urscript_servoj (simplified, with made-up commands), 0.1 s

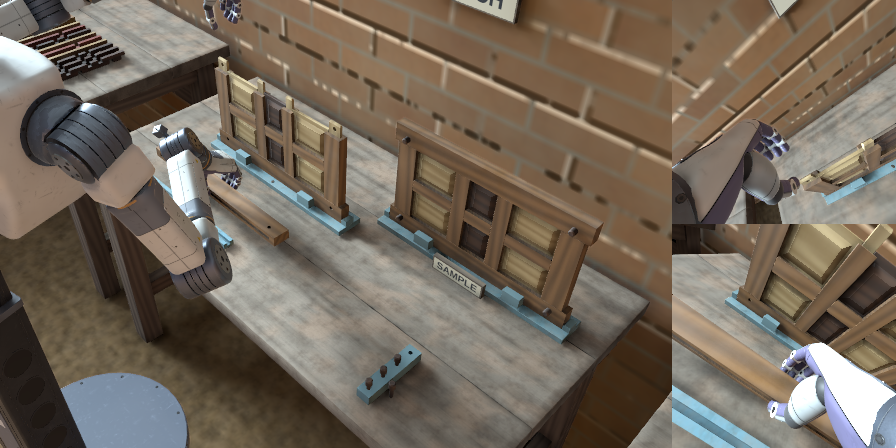R joints 16 16 -45 106 -5 -78 59, 498 -48 61, 4 13 -99, 99 -15 2, 38, tips 16 20 124, 21 73 125, 4 72 125, -12 71 122, -27 70 109. L joints 83 18 -62 73 53 -82 35, 700 54 389, 0 0 -100, -97 22 0, 40, tips 15 -19 124, 21 -74 125, 4 -74 126, -13 -75 122, -28 -76 109. Torso joints 740. Base. Camera -447 -1008 1098, 63 40 -66, 55 -84 1
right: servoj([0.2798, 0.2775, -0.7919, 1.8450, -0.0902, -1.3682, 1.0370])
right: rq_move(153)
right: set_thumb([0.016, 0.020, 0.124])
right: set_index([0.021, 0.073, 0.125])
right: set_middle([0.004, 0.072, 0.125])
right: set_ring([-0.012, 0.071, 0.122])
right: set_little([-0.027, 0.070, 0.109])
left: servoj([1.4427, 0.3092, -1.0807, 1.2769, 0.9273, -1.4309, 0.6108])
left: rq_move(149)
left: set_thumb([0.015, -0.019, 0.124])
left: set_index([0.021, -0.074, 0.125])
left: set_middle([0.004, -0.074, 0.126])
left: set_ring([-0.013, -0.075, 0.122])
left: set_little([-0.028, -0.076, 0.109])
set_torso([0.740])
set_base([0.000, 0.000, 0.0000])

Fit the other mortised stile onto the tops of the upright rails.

right: servoj([0.3010, 0.2982, -0.8144, 1.9306, -0.1620, -1.4051, 1.0495])
right: rq_move(192)
right: set_thumb([0.015, 0.043, 0.118])
right: set_index([0.021, 0.061, 0.122])
right: set_middle([0.004, 0.065, 0.123])
right: set_ring([-0.012, 0.067, 0.121])
left: set_middle([0.004, -0.075, 0.126])
left: set_little([-0.028, -0.077, 0.109])
set_base([0.000, 0.000, -0.0002])
